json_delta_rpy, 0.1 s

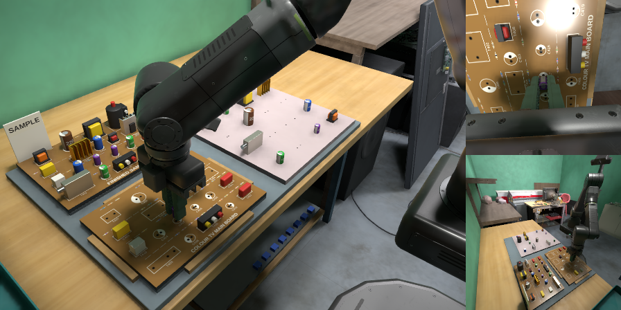R 481 382 819, 0 0 -100, -100 2 0, 11. Camera 112 680 1291, 50 -62 -60, -77 -64 1

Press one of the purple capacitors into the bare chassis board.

{"arm": {"position": {"x": -0.1, "y": -0.1, "z": -2.0}, "grip": 0.00}}
